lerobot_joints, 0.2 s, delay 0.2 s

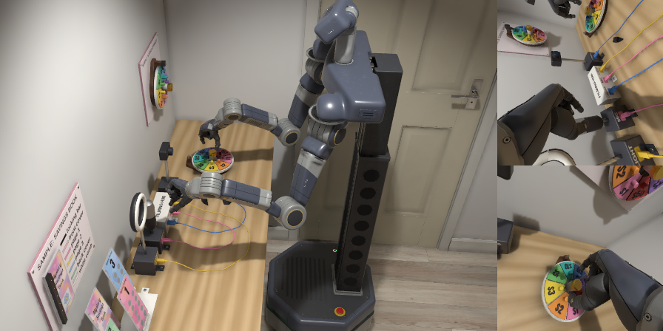R joints -23 29 -6 93 -31 -103 50, 512 -90 937, -1 -2 -100, 83 -56 0, 36, tips 15 13 125, 15 84 125, 6 44 75, -10 41 66, -21 39 60. L joints 50 40 -28 84 59 -83 -98, 580 346 993, 62 17 -77, -26 97 0, 8, tips 15 -30 124, 15 -63 126, 7 -44 74, -10 -40 66, -22 -40 59. Torso joints 620. Base. Camera 242 1578 2148, 5 -79 -62, -100 -7 1
{"right_j1.pos": -23.2, "right_j2.pos": 29.4, "right_j3.pos": -6.1, "right_j4.pos": 93.0, "right_j5.pos": -30.6, "right_j6.pos": -102.5, "right_j7.pos": 50.2, "right_grip.pos": 38, "right_thumb_x.pos": 14.7, "right_thumb_y.pos": 12.8, "right_thumb_z.pos": 124.5, "right_index_x.pos": 15.2, "right_index_y.pos": 84.0, "right_index_z.pos": 125.2, "right_middle_x.pos": 6.0, "right_middle_y.pos": 43.8, "right_middle_z.pos": 74.6, "right_ring_x.pos": -9.8, "right_ring_y.pos": 40.5, "right_ring_z.pos": 66.5, "right_little_x.pos": -21.0, "right_little_y.pos": 38.7, "right_little_z.pos": 59.7, "left_j1.pos": 50.3, "left_j2.pos": 40.0, "left_j3.pos": -28.3, "left_j4.pos": 84.3, "left_j5.pos": 59.5, "left_j6.pos": -82.6, "left_j7.pos": -98.2, "left_grip.pos": 9, "left_thumb_x.pos": 15.1, "left_thumb_y.pos": -30.2, "left_thumb_z.pos": 124.1, "left_index_x.pos": 15.0, "left_index_y.pos": -63.4, "left_index_z.pos": 125.9, "left_middle_x.pos": 6.7, "left_middle_y.pos": -43.7, "left_middle_z.pos": 74.4, "left_ring_x.pos": -9.9, "left_ring_y.pos": -40.5, "left_ring_z.pos": 65.8, "left_little_x.pos": -21.6, "left_little_y.pos": -39.6, "left_little_z.pos": 59.1, "t1.pos": 620.0, "forward.pos": 0.0, "left.pos": 0.0, "turn_left.pos": 0.0}

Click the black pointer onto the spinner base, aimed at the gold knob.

{"right_j1.pos": -25.3, "right_j2.pos": 28.6, "right_j3.pos": -10.4, "right_j4.pos": 90.0, "right_j5.pos": -21.6, "right_j6.pos": -91.5, "right_j7.pos": 36.2, "right_grip.pos": 17, "right_thumb_x.pos": 14.7, "right_thumb_y.pos": 26.5, "right_thumb_z.pos": 124.8, "right_index_x.pos": 15.2, "right_index_y.pos": 71.0, "right_index_z.pos": 125.5, "right_middle_x.pos": 6.0, "right_middle_y.pos": 43.8, "right_middle_z.pos": 74.5, "right_ring_x.pos": -9.8, "right_ring_y.pos": 40.6, "right_ring_z.pos": 66.5, "right_little_x.pos": -20.7, "right_little_y.pos": 38.6, "right_little_z.pos": 59.7, "left_j1.pos": 50.2, "left_j2.pos": 40.0, "left_j3.pos": -28.3, "left_j4.pos": 84.3, "left_j5.pos": 59.5, "left_j6.pos": -82.6, "left_j7.pos": -98.2, "left_grip.pos": 8, "left_thumb_x.pos": 14.6, "left_thumb_y.pos": -30.8, "left_thumb_z.pos": 124.1, "left_index_x.pos": 14.8, "left_index_y.pos": -63.2, "left_index_z.pos": 125.9, "left_middle_x.pos": 6.6, "left_middle_y.pos": -43.7, "left_middle_z.pos": 74.5, "left_ring_x.pos": -9.9, "left_ring_y.pos": -40.5, "left_ring_z.pos": 65.9, "left_little_x.pos": -21.3, "left_little_y.pos": -39.5, "left_little_z.pos": 58.4, "t1.pos": 620.0, "forward.pos": 0.1, "left.pos": -0.1, "turn_left.pos": 0.0}
